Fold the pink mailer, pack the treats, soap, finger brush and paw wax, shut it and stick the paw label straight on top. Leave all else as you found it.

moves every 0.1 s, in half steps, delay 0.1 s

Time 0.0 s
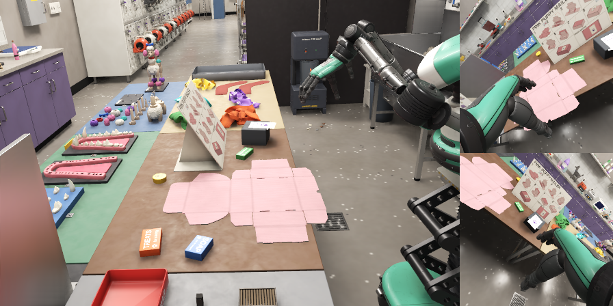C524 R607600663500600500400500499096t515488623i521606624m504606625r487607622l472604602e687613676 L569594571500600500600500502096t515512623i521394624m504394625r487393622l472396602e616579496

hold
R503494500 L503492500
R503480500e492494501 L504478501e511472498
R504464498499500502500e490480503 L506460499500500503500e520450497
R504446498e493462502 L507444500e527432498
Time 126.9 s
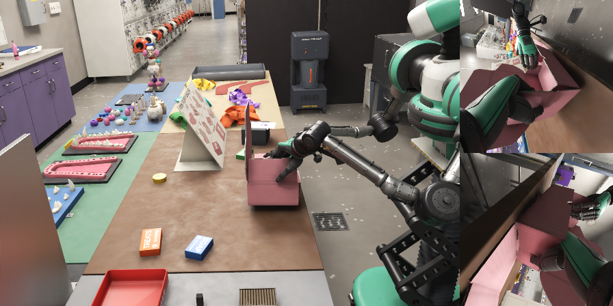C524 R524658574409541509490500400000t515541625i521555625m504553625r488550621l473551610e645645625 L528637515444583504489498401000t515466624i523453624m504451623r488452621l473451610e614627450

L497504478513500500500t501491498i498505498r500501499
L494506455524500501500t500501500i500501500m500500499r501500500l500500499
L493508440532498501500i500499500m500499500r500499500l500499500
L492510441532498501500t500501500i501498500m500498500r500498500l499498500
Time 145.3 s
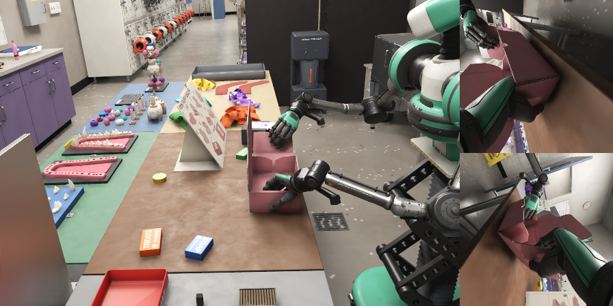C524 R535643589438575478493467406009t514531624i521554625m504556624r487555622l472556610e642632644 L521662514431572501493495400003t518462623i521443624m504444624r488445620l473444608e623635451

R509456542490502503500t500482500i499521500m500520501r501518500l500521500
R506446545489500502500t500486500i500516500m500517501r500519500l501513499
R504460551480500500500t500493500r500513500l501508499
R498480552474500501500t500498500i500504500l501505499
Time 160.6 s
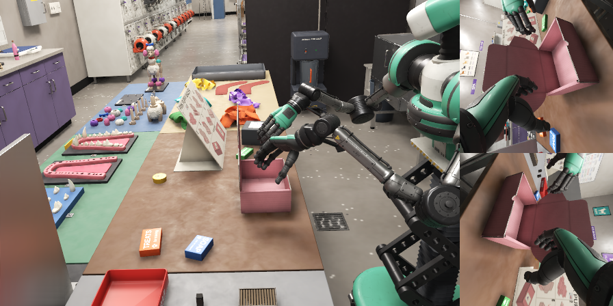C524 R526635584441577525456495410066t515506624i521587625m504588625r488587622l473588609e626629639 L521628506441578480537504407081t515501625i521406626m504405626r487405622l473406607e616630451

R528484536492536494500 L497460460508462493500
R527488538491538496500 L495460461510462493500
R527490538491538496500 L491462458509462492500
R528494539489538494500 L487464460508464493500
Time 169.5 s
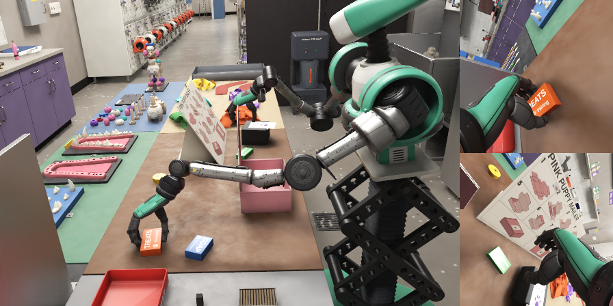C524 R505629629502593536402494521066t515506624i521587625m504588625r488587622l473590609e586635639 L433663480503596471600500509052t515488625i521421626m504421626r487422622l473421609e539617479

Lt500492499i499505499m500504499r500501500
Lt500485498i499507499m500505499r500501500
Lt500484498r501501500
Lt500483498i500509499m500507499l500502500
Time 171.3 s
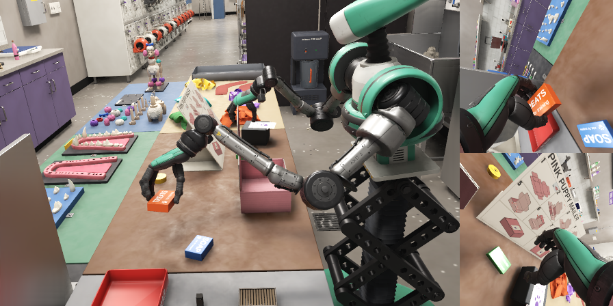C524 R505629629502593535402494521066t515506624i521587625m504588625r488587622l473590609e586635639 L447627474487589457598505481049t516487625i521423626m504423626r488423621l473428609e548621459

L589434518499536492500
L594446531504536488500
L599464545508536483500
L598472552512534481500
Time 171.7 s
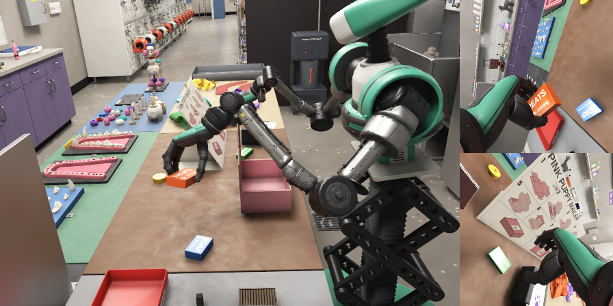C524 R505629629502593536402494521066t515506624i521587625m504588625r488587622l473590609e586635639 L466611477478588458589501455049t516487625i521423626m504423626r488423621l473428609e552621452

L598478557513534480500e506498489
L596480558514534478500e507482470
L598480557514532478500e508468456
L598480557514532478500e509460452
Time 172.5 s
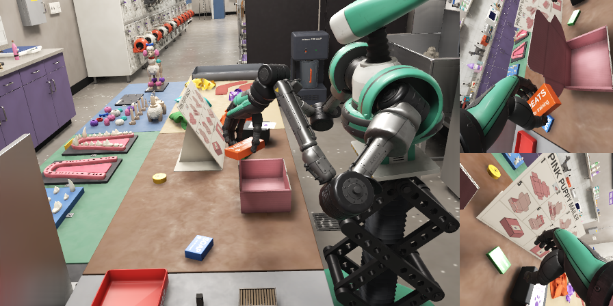C524 R505629629502593536402494521066t515506624i521587625m504588625r488587622l473590609e586635639 L505603500488598482558492419049t516487625i521423626m504423626r488423621l473428609e556612439

L594488564515534481500e500466480
L587500571513534482500e488494506
L564520584510534490500
L539542590508532499500
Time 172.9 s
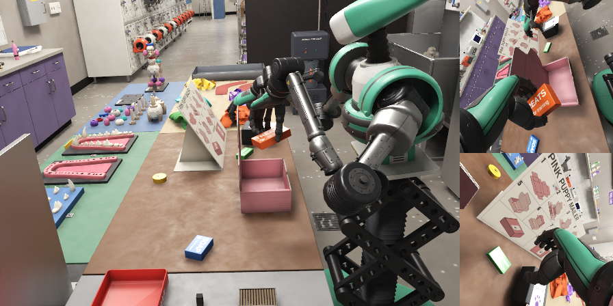C524 R505629628502593536402494521066t515506624i521587625m504588625r488587622l473590609e586636639 L524601513496600492537494407049t515487625i521423626m504423626r488423621l473428609e556606435

L511560591507526508500
L492572587505522514500
L480578583502520517500
L477578580501518518500
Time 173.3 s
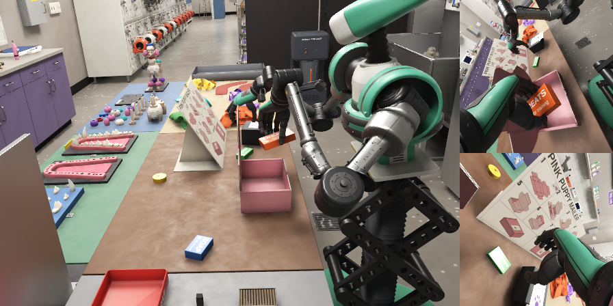C524 R505629629502593536402494521066t515506624i521587625m504588625r488587622l473590609e586636639 L528610529493600496520497402049t515487625i521423626m504423626r488423621l473428609e552613444

L477578580501518518500
L477580580503518520500
L474580581503518520500
L476574575501516518500
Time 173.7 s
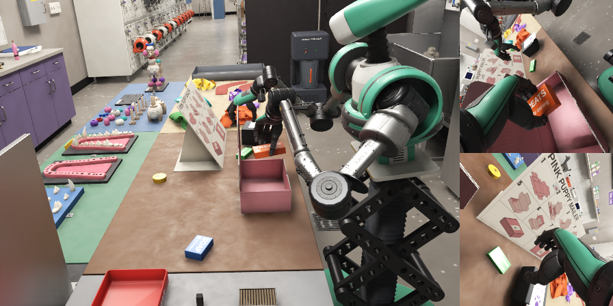C524 R505629629502593536402494521066t515506624i521587625m504588625r488587622l473590609e586636639 L523628547480598498505499400049t515487625i521423626m504423626r488423621l473428609e551620453

L485548549500512513500t500484498r499501500
L493520520
hold
L498500499
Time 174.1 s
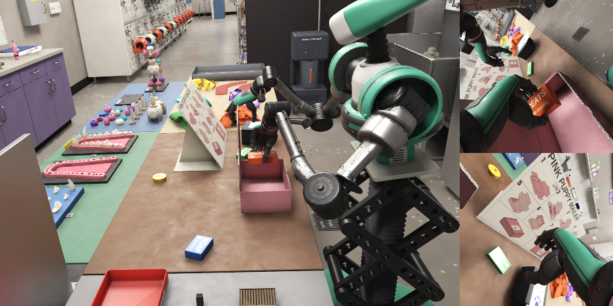C524 R505629629502593536402494521066t515506624i521587625m504588625r488587622l473590609e586636639 L519638557471596500497499400049t515487625i521423626m504423626r487423621l473428609e550624459

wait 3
L500500500
hold
hold
L492528497
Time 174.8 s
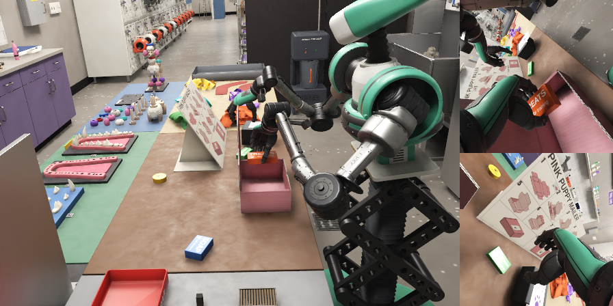C524 R505629629502593536402494521066t515506624i521587625m504588625r488587622l473590609e586636639 L519638557471596501497500400049t515487625i521423626m504423626r487423621l473428609e550624459

L486556495
L489574494
L495574496
L500576497
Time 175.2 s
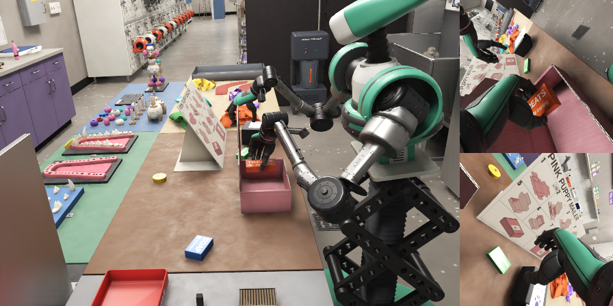C524 R505629629502593535402494521066t515506624i521587625m504588625r488587622l473590609e586636639 L517646556471596500497500400049t515487625i521423626m504423626r487423621l473428609e554626457

L501572498
L502554501502500501500
L502536501
hold
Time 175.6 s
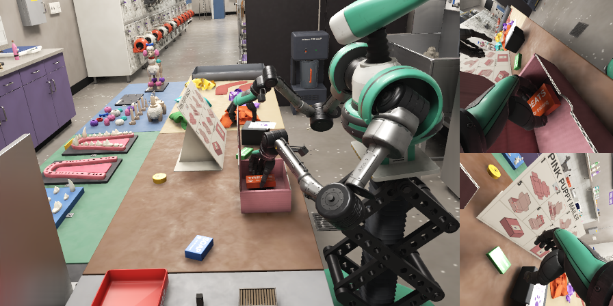C524 R505629629502593536402494521066t515506624i521587625m504588625r488587622l473590609e586636639 L517661556471596501497500400049t515487625i521423626m504423626r487423621l473428609e558630456

L500504500
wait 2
Lt500487498i500507499m500505498
Lt500496500i500502500m500502500r500501500
Lt500501500i500499500m500499500r500499500l500499500
Lt500501500i500498500m500498500r500498500l500498500
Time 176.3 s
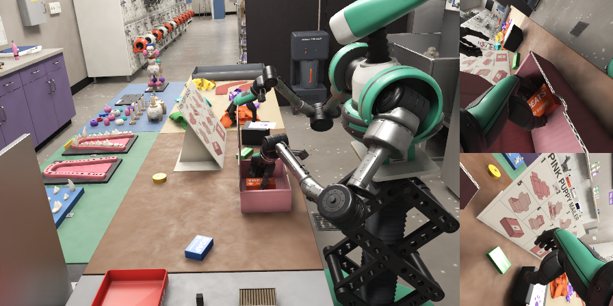C524 R505629629502593536402494521066t515506624i521587625m504588625r488587622l473590609e586636639 L517663556471596501497500400050t515488624i521423626m504423625r487423621l473428609e559631456

Lt500501500i500498500m500498500r500497500l500497500
Lt500502500i500498500m500497500r500497500l500497500
Lt500505500i500494500m500493500r500494500l500493500
Lt500505500i500493500m500490500r500493500l500487500
Lt500502500m500491500r501494500l500490500
Lm500494499
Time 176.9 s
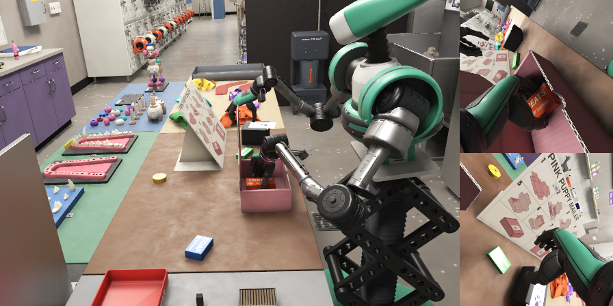C524 R505629629502593536402494521066t515506624i521587625m504588625r488587622l473590609e586636639 L517663556471596501497500400063t515493625i521416626m504416626r487416621l473419610e559631456

Lm500498499l500497500
Lt500499500m500501500
Lm500503500
hold
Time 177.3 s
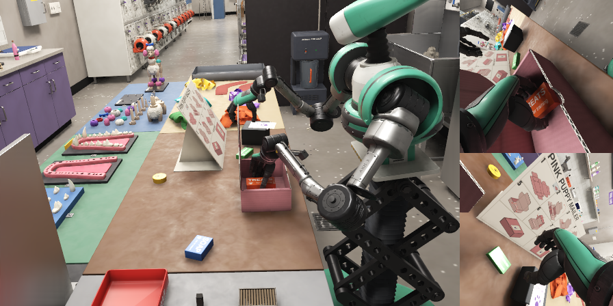C524 R505629629502593536402494521066t515506624i521587625m504588625r488587622l473590609e586636639 L517663556471596501497500400066t515493625i521413626m504411625r487413621l472411609e559631456

hold
hold
L500456500t500506500i500494500m500494500r500494500l500495498
L500414497
L501390486500496500500m500495500
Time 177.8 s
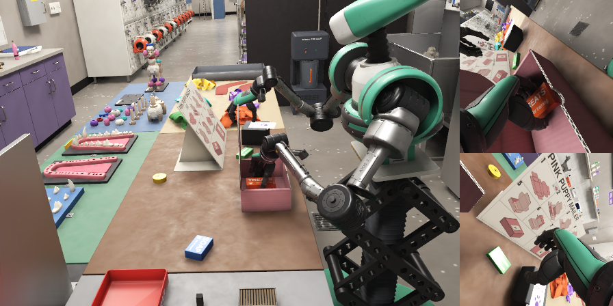C524 R505629629502593536402494521066t515506624i521587625m504588625r488587622l473590609e586636639 L517661556471596501497500400066t515494625i521412626m504412625r487412621l473410609e558630456

L504400468500492497500
L506422439498488496500
L508448413498484493500
L509474396498480493500
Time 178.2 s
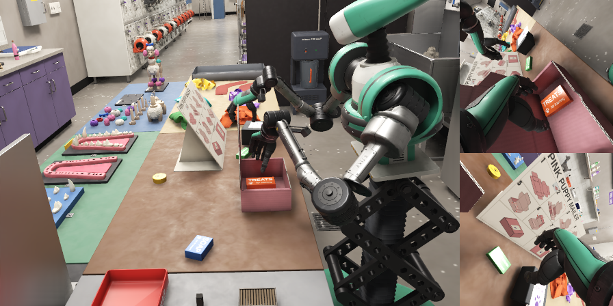C524 R505629629502593535402494521066t515506624i521587625m504588625r488587622l473590609e586636639 L517641550472596500502500400076t515499625i521408626m504408625r487407621l472406607e555624453

L509488389499478492500
L509496389499476492500
L509498389498476493500
L509498389498478493500
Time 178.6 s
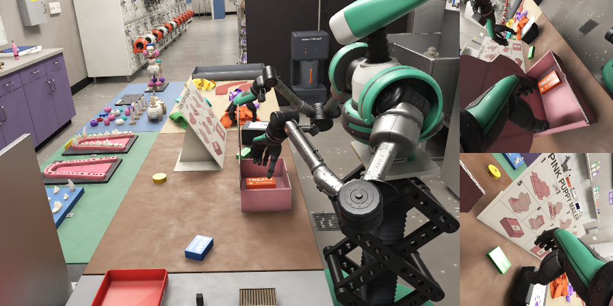C524 R505629629502593535402494521066t515506624i521587625m504588625r488587622l473590609e586636639 L519637529477597495516499401076t515499625i521408626m504408625r487407621l472406607e566617435

L506498389498478493500
L501498390498474493500
L492500391498470496500
L475500398497468500500
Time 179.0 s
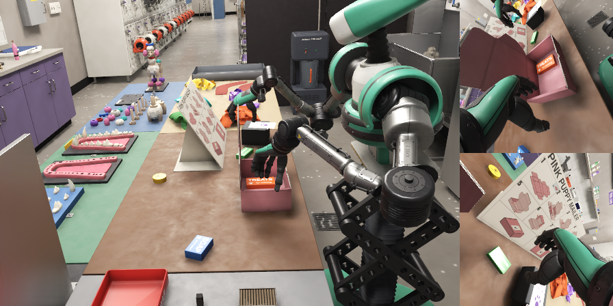C524 R505629629502593535402494521066t515506624i521587625m504588625r488587622l473590609e586636639 L521637509481598492530498405076t515499625i521408626m504408625r487407621l473406607e582601419

L459500406496464505500
L445500420495462506500
L435502433496462509500
L424506448496462509500
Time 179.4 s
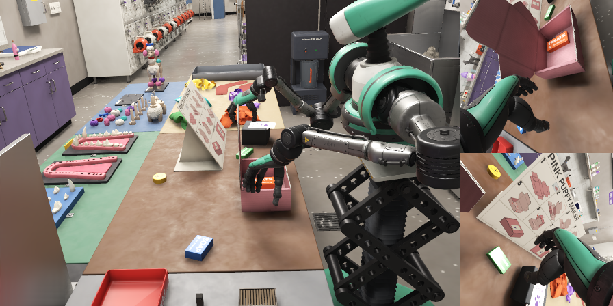C524 R505629629502593535402494521066t515506624i521587625m504588625r488587622l473590609e586636639 L514637487483597485554497416076t515499625i521408626m504408625r487407621l472406607e592579414

L415508453496462509500
L406512461497462508500
L400518467496464505500
L394522475498464503500
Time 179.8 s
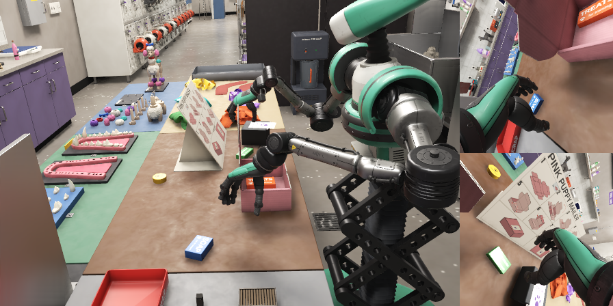C524 R505629628502593536402494521066t515506624i521587625m504588625r488587622l473590609e586636639 L497638477482596479574499433076t515499625i521408626m504408625r487407621l473406607e587593416

L392524481498464503500
L391524485498466503500
L397522487499468502500
L432514494499480502500
